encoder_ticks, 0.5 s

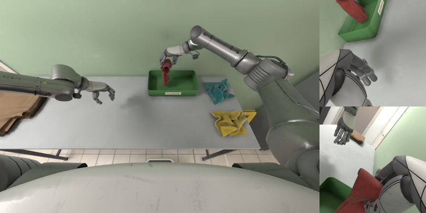R joints 66 40 -54 79 114 -56 -51, 715 -38 979, 2 32 -95, 6 94 32, 11, tips 17 39 133, 25 66 135, 6 66 135, -11 63 132. L joints 91 86 -126 129 60 -20 24, 502 323 903, -9 10 -99, -63 76 14, 50, tips 13 -18 134, 25 -84 135, 7 -84 135, -12 -84 132. Torso joints 739. Base. Head 0 57. Camera 126 2 1423, 54 0 -84, 0 -100 0
2798,2506,1436,2943,3345,1413,1473,11,17,39,133,25,66,135,6,66,135,-11,63,132,3085,3025,617,3520,2736,1822,2317,50,13,-18,134,25,-84,135,7,-84,135,-12,-84,132,739,0,0,2048,2048,2699

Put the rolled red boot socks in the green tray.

2737,2401,1477,2806,3385,1416,1311,0,17,48,130,24,60,133,6,63,134,-11,62,131,3081,3024,618,3519,2732,1823,2319,49,13,-18,133,24,-84,135,7,-84,136,-12,-85,132,740,0,0,2048,2050,2699
